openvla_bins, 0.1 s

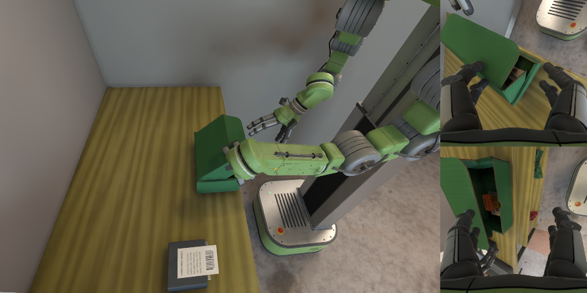R 175 -40 835, -55 59 59, 83 29 48, 126, tips 18 -74 147, 18 74 147, -18 74 147, -18 -74 146. L 56 58 739, -3 12 99, 43 90 -9, 100, tips 19 58 147, 18 -58 147, -18 -57 147, -18 58 146. Base. Camera 1546, 7 -65 -76

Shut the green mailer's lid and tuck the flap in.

128 134 121 130 128 129 255 128 128 128 128 128 128 128 128 128 128 128 128 119 123 119 128 128 128 202 128 128 128 128 128 128 128 128 128 128 128 128 128 128 128
